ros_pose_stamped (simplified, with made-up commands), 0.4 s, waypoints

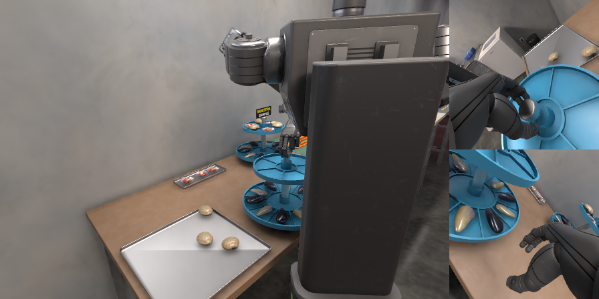R 352 -119 132, 0 0 -100, 43 90 0, 49, tips 13 9 104, 20 70 105, 5 70 105, -8 34 55, -18 33 50. L 245 78 243, -2 -2 -100, 85 -52 0, 38, tips 12 -14 105, 20 -65 105, 5 -64 105, -8 -34 55, -18 -32 48. Base. Camera -565 217 566, 93 9 -35, 8 -100 -5
right_pose: {position: {x: 0.3524, y: -0.1194, z: 0.1323}, orientation: {x: 0.219, y: 0.976, z: 0.001, w: 0.001}}
right_gripper: {position: 0.0488}
right_thumb: {thumb_x: 0.0126, thumb_y: 0.0086, thumb_z: 0.1043}
right_index: {index_x: 0.0200, index_y: 0.0699, index_z: 0.1050}
right_middle: {middle_x: 0.0054, middle_y: 0.0701, middle_z: 0.1052}
right_ring: {ring_x: -0.0084, ring_y: 0.0339, ring_z: 0.0551}
right_little: {little_x: -0.0180, little_y: 0.0327, little_z: 0.0498}
left_pose: {position: {x: 0.2454, y: 0.0779, z: 0.2433}, orientation: {x: 0.872, y: 0.489, z: -0.013, w: 0.006}}
left_gripper: {position: 0.0379}
left_thumb: {thumb_x: 0.0121, thumb_y: -0.0142, thumb_z: 0.1046}
left_index: {index_x: 0.0203, index_y: -0.0649, index_z: 0.1051}
left_middle: {middle_x: 0.0050, middle_y: -0.0644, middle_z: 0.1053}
left_ring: {ring_x: -0.0083, ring_y: -0.0343, ring_z: 0.0545}
left_little: {little_x: -0.0177, little_y: -0.0320, little_z: 0.0484}
base: {forward: 0.0000, left: 0.0000, turn_left: 0.000}

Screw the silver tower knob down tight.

right_pose: {position: {x: 0.3522, y: -0.1184, z: 0.1324}, orientation: {x: 0.226, y: 0.974, z: 0.002, w: 0.003}}
right_gripper: {position: 0.0491}
right_thumb: {thumb_x: 0.0120, thumb_y: 0.0094, thumb_z: 0.1042}
right_index: {index_x: 0.0200, index_y: 0.0701, index_z: 0.1050}
right_middle: {middle_x: 0.0054, middle_y: 0.0703, middle_z: 0.1052}
right_little: {little_x: -0.0178, little_y: 0.0327, little_z: 0.0499}
left_pose: {position: {x: 0.2449, y: 0.0787, z: 0.2429}, orientation: {x: 0.548, y: 0.837, z: -0.015, w: -0.003}}
left_gripper: {position: 0.0387}
left_thumb: {thumb_x: 0.0122, thumb_y: -0.0147, thumb_z: 0.1046}
left_index: {index_x: 0.0203, index_y: -0.0644, index_z: 0.1056}
left_middle: {middle_x: 0.0050, middle_y: -0.0645, middle_z: 0.1056}
left_ring: {ring_x: -0.0083, ring_y: -0.0333, ring_z: 0.0557}
left_little: {little_x: -0.0175, little_y: -0.0319, little_z: 0.0483}
base: {forward: -0.0001, left: 0.0003, turn_left: -0.001}
